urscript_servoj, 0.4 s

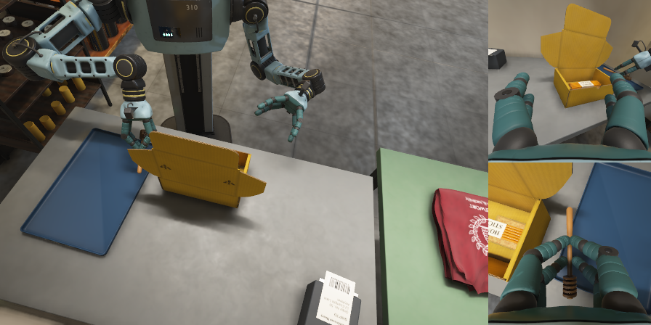R joints 70 49 -75 130 -135 91 -13, 479 -140 902, 59 -2 -81, -3 -100 1, 0, tips 19 -6 131, 19 7 131, -19 11 131, -19 -11 131. L joints -9 14 33 123 94 -73 45, 460 271 958, 70 -71 -7, -69 -70 18, 112, tips 19 66 131, 19 -66 131, -19 -66 131, -19 66 131. Torso joints 614. Base. Camera 990 49 1603, -52 14 -85, 12 99 9
servoj([1.2255, 0.8573, -1.3014, 2.2730, -2.3604, 1.5938, -0.2286]) # right
rq_move(255) # right
set_thumb([0.019, -0.006, 0.131]) # right
set_index([0.019, 0.007, 0.131]) # right
set_middle([-0.019, 0.011, 0.131]) # right
set_ring([-0.019, -0.011, 0.131]) # right
servoj([-0.1560, 0.2424, 0.5806, 2.1421, 1.6324, -1.2715, 0.7779]) # left
rq_move(0) # left
set_thumb([0.019, 0.066, 0.131]) # left
set_index([0.019, -0.066, 0.131]) # left
set_middle([-0.019, -0.066, 0.131]) # left
set_ring([-0.019, 0.066, 0.131]) # left
set_torso([0.614])
set_base([0.000, 0.000, 0.0000])

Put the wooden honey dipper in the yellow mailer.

servoj([1.2545, 0.8653, -1.2705, 2.2422, -2.2252, 1.3994, -0.5648]) # right
rq_move(254) # right
set_thumb([0.019, -0.005, 0.129]) # right
set_index([0.019, 0.005, 0.129]) # right
set_middle([-0.019, 0.005, 0.129]) # right
set_ring([-0.019, -0.004, 0.129]) # right
set_base([0.000, 0.000, -0.0001])
